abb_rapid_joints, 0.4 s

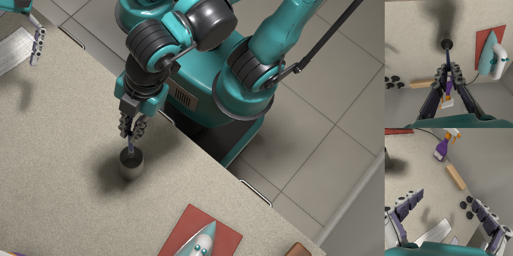R joints 21 -26 95 41 59 94, 459 -192 1094, 69 33 -64, 65 -68 34, 116. L joints -14 -19 82 -6 76 25, 396 111 1101, 25 4 -97, -17 99 -1, 10. Torso joints 24. Camera 649 363 2080, -32 -16 -93, -65 76 10
T_ROB_R: MoveAbsJ [21.3,-26.0,95.1,41.1,58.5,94.2], vmax, fine, tool0;
T_ROB_R: g_MoveTo 116.0;
T_ROB_L: MoveAbsJ [-14.3,-18.8,82.4,-5.9,76.3,25.0], vmax, fine, tool0;
T_ROB_L: g_MoveTo 9.5;
Set_torso [24.3];

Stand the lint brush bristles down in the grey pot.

T_ROB_L: MoveAbsJ [-14.7,-19.2,93.3,-6.0,76.3,25.3], vmax, fine, tool0;
T_ROB_L: g_MoveTo 0.3;
